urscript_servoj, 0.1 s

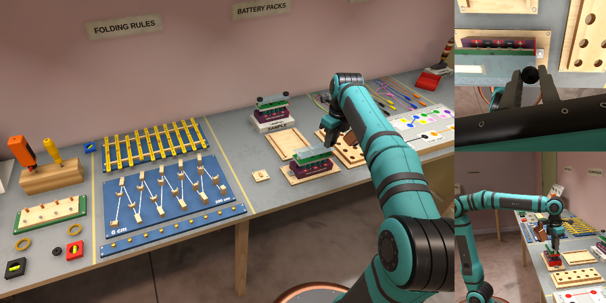R joints 48 -10 105 0 86 143, 392 -360 123, 0 1 -100, -18 -98 -1, 25. Camera 63 454 809, 54 -51 -67, -69 -72 -2
servoj([0.8303, -0.1796, 1.8243, 0.0054, 1.5016, 2.4935])
rq_move(197)

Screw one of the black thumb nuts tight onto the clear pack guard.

servoj([0.8320, -0.1836, 1.8283, 0.0038, 1.4923, 2.1768])
rq_move(162)
